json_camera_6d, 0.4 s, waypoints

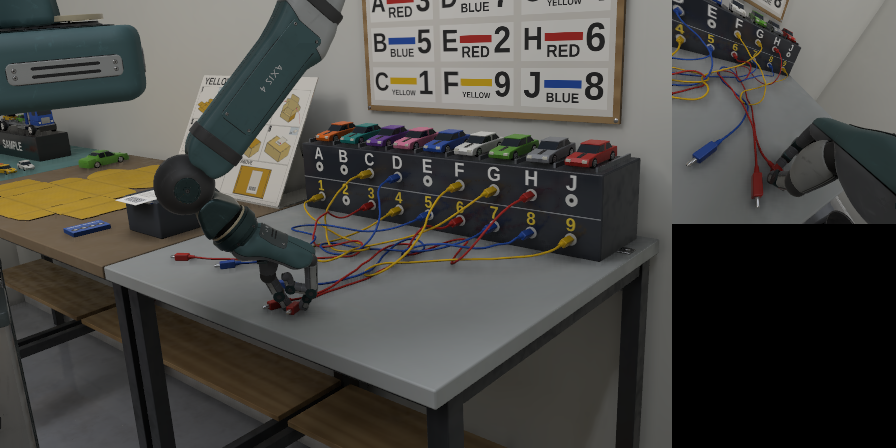R -59 110 1028, 9 84 53, 100 -6 -6, 1, tips 18 36 124, 16 59 126, 7 44 68. Base. Camera 407, -7 -96 -28
{"arm": {"position": [-0.059, 0.110, 1.028], "rotation": [0.021, -0.532, 0.847, 0.996, -0.063, -0.064], "gripper": 0.001, "thumb": [0.018, 0.036, 0.124], "index": [0.016, 0.059, 0.126], "middle": [0.007, 0.044, 0.068]}, "base": [0.000, 0.000, 0.000]}

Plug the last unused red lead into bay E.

{"arm": {"position": [-0.059, 0.113, 1.032], "rotation": [-0.346, -0.245, 0.905, 0.936, -0.161, 0.314], "gripper": 0.000, "thumb": [0.014, 0.043, 0.123], "index": [0.017, 0.051, 0.123], "middle": [0.007, 0.044, 0.065]}, "base": [0.000, 0.000, 0.000]}
